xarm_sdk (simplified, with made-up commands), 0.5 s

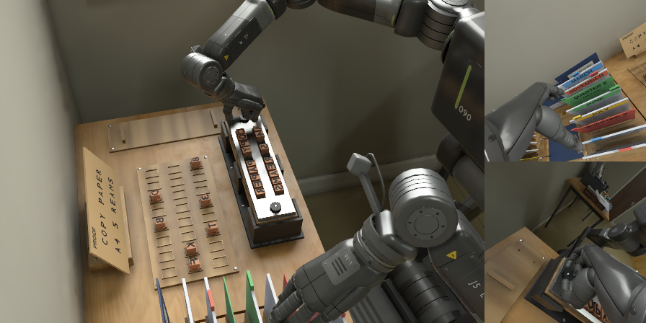R 408 -384 75, 0 -1 -100, -100 4 0, 10, tips 12 30 106, 18 64 108, 6 45 63, -10 43 56, -22 42 51. L 551 228 325, -1 0 -100, -100 0 1, 96, tips 15 12 123, 21 -106 124, 4 -106 125, -13 -107 122, -28 -104 102. Base. Camera 777 509 1015, -25 -61 -75, -93 37 1
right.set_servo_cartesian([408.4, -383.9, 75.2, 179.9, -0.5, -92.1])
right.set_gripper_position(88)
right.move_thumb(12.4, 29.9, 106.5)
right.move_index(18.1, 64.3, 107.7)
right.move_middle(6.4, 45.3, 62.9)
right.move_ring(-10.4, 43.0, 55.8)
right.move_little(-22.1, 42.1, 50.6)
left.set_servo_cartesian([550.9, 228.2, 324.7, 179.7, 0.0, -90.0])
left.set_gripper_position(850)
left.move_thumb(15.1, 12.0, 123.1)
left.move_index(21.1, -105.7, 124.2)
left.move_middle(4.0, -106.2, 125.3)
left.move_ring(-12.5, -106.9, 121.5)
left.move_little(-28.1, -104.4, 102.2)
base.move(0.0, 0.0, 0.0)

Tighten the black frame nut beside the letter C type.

right.set_servo_cartesian([409.9, -378.8, 74.1, 179.8, -0.2, -103.5])
right.set_gripper_position(0)
right.move_thumb(20.8, 50.1, 95.1)
right.move_index(22.4, 43.2, 94.5)
right.move_middle(6.4, 45.4, 63.0)
right.move_ring(-10.6, 43.3, 55.7)
right.move_little(-21.7, 42.1, 50.6)
left.set_servo_cartesian([550.9, 228.0, 324.8, 179.7, -0.1, -90.0])
base.move(0.0, -0.1, 0.0)
